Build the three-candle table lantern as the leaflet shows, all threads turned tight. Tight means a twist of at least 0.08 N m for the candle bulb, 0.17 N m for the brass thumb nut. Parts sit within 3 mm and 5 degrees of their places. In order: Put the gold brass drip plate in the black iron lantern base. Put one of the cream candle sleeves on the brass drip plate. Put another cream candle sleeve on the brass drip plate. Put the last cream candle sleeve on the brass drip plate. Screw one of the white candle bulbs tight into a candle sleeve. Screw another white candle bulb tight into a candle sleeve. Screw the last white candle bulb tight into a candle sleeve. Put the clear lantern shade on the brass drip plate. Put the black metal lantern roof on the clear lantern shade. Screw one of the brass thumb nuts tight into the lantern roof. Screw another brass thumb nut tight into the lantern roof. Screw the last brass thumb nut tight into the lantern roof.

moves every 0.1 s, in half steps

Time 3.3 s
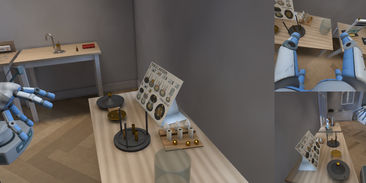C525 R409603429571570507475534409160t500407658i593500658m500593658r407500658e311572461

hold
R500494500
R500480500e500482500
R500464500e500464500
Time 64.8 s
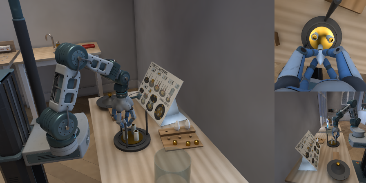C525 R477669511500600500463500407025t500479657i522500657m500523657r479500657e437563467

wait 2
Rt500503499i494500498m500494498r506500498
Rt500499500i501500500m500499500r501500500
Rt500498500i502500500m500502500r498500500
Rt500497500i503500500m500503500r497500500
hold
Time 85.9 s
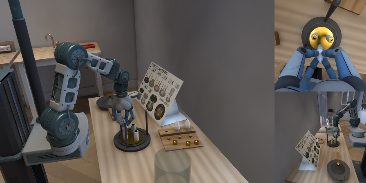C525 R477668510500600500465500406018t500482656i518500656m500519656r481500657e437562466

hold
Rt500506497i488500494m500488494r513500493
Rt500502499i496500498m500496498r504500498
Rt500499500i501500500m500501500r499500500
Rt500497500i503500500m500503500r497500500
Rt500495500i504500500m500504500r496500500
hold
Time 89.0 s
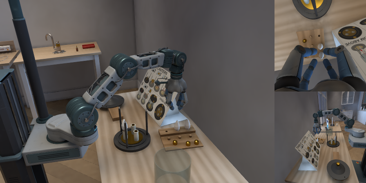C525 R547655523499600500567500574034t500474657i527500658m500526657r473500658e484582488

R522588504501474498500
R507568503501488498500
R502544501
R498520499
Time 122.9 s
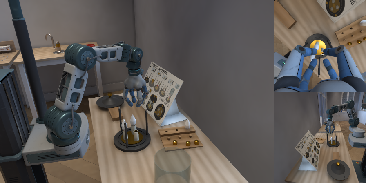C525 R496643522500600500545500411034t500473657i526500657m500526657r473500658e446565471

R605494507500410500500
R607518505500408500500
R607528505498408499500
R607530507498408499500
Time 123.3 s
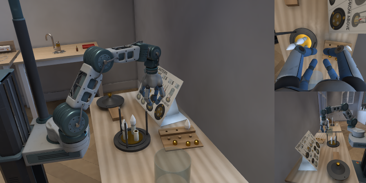C525 R518644523500600500590500457034t500473657i526500657m500526657r473500658e462571478

R607530507501408498500e582548536
R607532505501408498500e578556532
R607530505501408498500
R607532507501408498500
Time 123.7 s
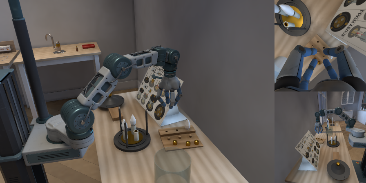C525 R541650524499600500597501523034t500473657i526500657m500526657r473500658e480582486

R605534507501410498500
R598538506501416498500
R575554506501436498500
R547566506499458497500
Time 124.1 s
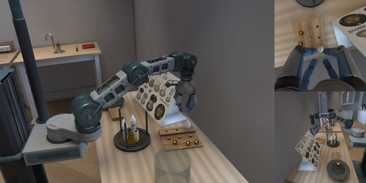C525 R561659525499600500568501573034t500473657i526500657m500526657r473500658e496594493

R523558501499478497500
R508540501
R502522501501500498500
hold
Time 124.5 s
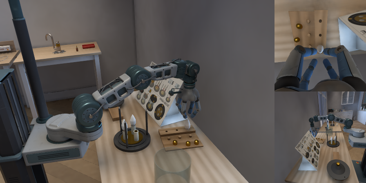C525 R564668525499600500560500580034t500473657i526500657m500526657r473500658e499599495

hold
R500500500
R500502500t500497500i504500501m500504501r497500500
R502514501
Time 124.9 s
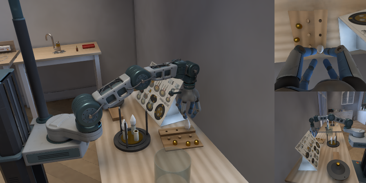C525 R564668525500600500561500580037t500472658i528500657m500528657r472500658e498599495

R502526501i503500500m500503500
R502536501
R500540500e503520499
R500542500e503522499
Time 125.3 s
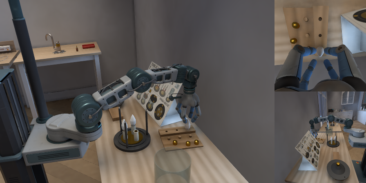C525 R564676526500600500561500580040t500470658i530500657m500530657r470500658e499602495

R500540500e501520498
R501534498
R498528499
R500516500
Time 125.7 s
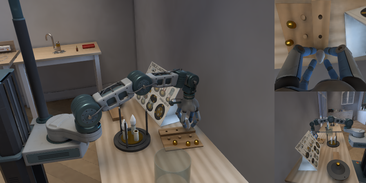C525 R564683525500600500561500579041t500470658i530500657m500530657r470500658e500606495

R500506500
hold
hold
Rt500505500i496500500m500496500r506500500
hold
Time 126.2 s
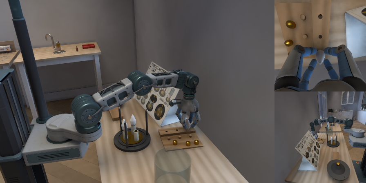C525 R564683525500600500561500579037t500472658i528500657m500528657r472500658e500606495

Rt500505500i496500500m500496500
Rt500505500i496500500m500496500r506500500
Rt500505500i496500500m500496500r506500500
Rt500505500i496500500m500496500r506500500
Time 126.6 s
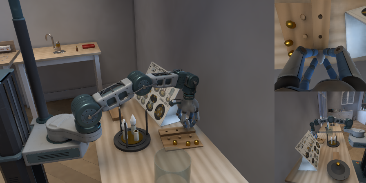C525 R564683525500600500561500579027t500478658i524500658m500524658r478500659e500606495

Rt500501500i499500500m500500501r502500499
Rt500503498i495500498m500495498r506500497
Rt500506496i490500495m500490495r511500494
Rt500509496i487500494m500487494r514500493
R500490500r513500494
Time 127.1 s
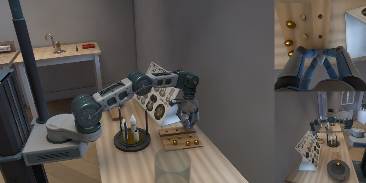C525 R564683525500600500561500579025t500479657i523500657m500523657r479500657e500606495

R500474500t500507497i489500495m500489495
R498448499500498500500t500505498i492500497m500493497r509500496
R494420500500494500500
R479402494500482500500
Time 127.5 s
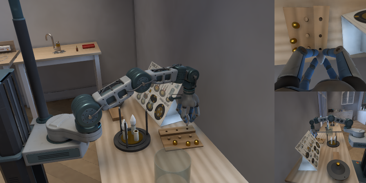C525 R564673525500600500559500581025t500479657i523500657m500523657r479500657e498601495

R461398489500466500500i491500496m500492496e464446477
R438408482500448500500e449448465
R417428476499428502500t500506497i490500495m500490495r511500495e430444453
R403442473499414502500t500507497i489500495m500489495r512500494
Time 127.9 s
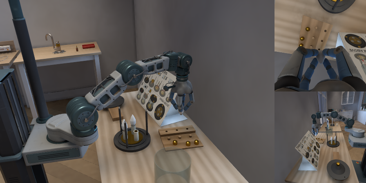C525 R552654522501600500527500596025t500479657i523500657m500523657r479500657e487589488

R397450473499408502500
R395456472499408502500
R393458471499406502500
R393456471499406502500
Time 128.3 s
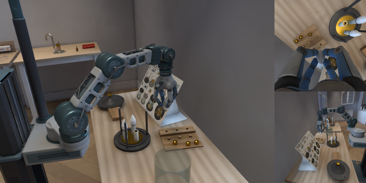C525 R530644516501600500461500592025t500479657i523500657m500523657r479500657e468576477

R392456473499406502500
R392464473499404502500e408460455
R391478470499402502500e408466455
R397508473499410502500
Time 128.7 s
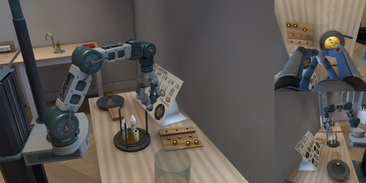C525 R507637510501600500411501546025t500479657i523500657m500523657r479500657e448567468

R413550477499424502500
R437582484499444502500
R463594490499468502500
R483584495499486502500
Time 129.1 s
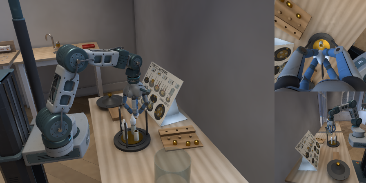C525 R493651507500600500400500505025t500479657i523500657m500523657r479500657e438564464

R494560498
R498534499500498500500
hold
Rt500505498i492500497m500493497r508500497
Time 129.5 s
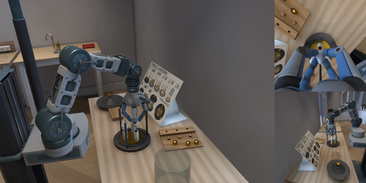C525 R492660506500600500400500502025t500479657i523500657m500523657r479500657e440566466

hold
hold
R502506501500488500500r509500496
R502512501500476500500e500508504
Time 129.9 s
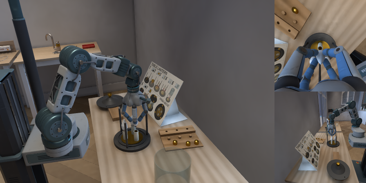C525 R492661506500600500400500496025t500479657i523500657m500523657r479500658e440566466

R502520501500462500500
R500522500500452500500i491500496m500491497r510500496
R502522501500460500500t500506497i489500495m500490496r511500495
R502518501502474501500t500507497i488500495m500489495r512500494
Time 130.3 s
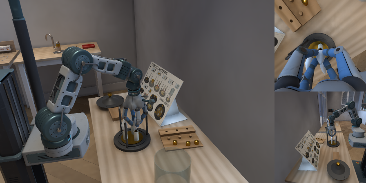C525 R493665507500600500405500468025t500479657i523500657m500523657r479500657e442567467

R500514500
R498512499500496500500t500505498i492500497m500493497r509500496
R500510500
R500510500
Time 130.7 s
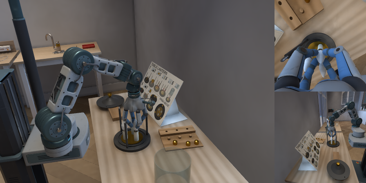C525 R492668507500600500406500465025t500479657i523500657m500523657r479500657e443568468

R500506500e506496500
hold
hold
Ri491500496m501491496r510500496
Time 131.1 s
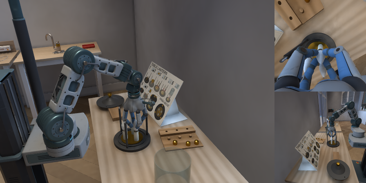C525 R492668507500600500406500465025t500479657i523500657m500523657r479500657e443567468

R500502500500508500500t500507497i489500495m501489495r512500495
R501502498500548500500i488500494
R501502498500590500500
R501502498500610500500
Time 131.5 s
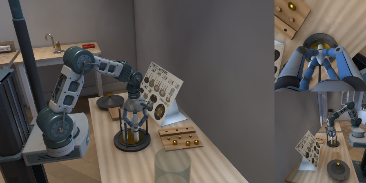C525 R492668506500600500400500507025t500479657i523500657m500523657r479500657e443567468

R501502498500614500500e495508502
R501502498500616500500
R501502498500616500500
R501502498500614500500
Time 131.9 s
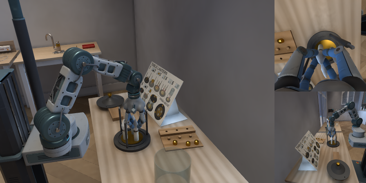C525 R493668506500600500439500579025t500479657i523500657m500523657r479500657e442568468

R499502497500614500500e493508502
R498502499500616500500
R498502499500616500500
R498502499499614502500
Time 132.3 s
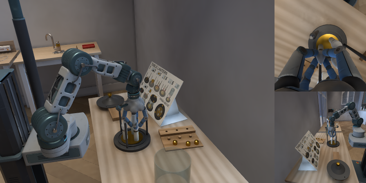C525 R492668506501600500519500598025t500479657i523500656m500523657r479500658e441569468

R498502499501614503500
R498502499502614501500
R497502501500614500500
R497502501500614500500e504496500
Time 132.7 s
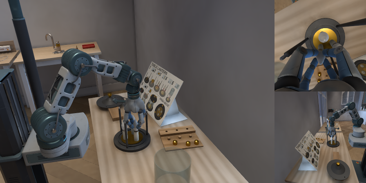C525 R492668506500600500585500552025t500479657i523500656m500523657r479500658e441569468

R499502502500614500500
R499502502500614500500
R499502502502616501500
R499502502502616501500
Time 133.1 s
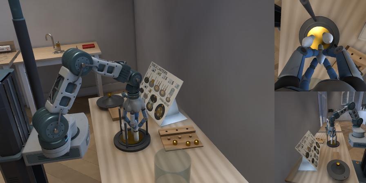C525 R492668506500600500596500471025t500479657i523500656m500523657r479500657e441569468

R499502502500614500500
R501502503500614500500
R501502503501614498500
R501502503501614498500
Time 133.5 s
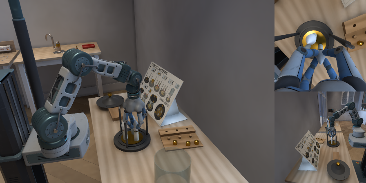C525 R492669506500600500543500409025t500479657i523500656m500523657r479500658e441569468

R501502503500616500500
R502502501502616501500
R502502501501606498500
R502502501501568498500i489500495r513500494
